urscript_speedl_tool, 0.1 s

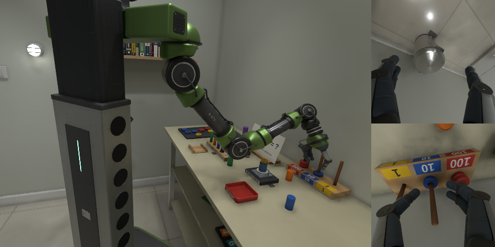R 618 410 815, 29 95 14, -27 -6 96, 52, tips 0 -35 145, 12 34 147, -12 34 147. L -543 648 1429, -30 95 -1, -67 -21 -71, 126, tips 0 75 145, 12 -74 147, -12 -74 147. Base. Camera 1292, 2 30 95, 100 -5 0

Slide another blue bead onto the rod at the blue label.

speedl(in_tool([-0.015, 0.107, -0.217, -0.09, -0.62, -0.11]), a=5) # right
rq_move(110) # right
set_thumb([0.000, 0.000, 0.000]) # right
set_index([0.000, 0.000, 0.000]) # right
set_middle([0.000, 0.000, 0.000]) # right
speedl(in_tool([0.000, 0.000, 0.000, 0.00, 0.00, 0.00]), a=5) # left
rq_move(0) # left
set_thumb([0.000, 0.000, 0.000]) # left
set_index([0.000, 0.000, 0.000]) # left
set_middle([0.000, 0.000, 0.000]) # left
set_base([0.000, 0.000, 0.00])
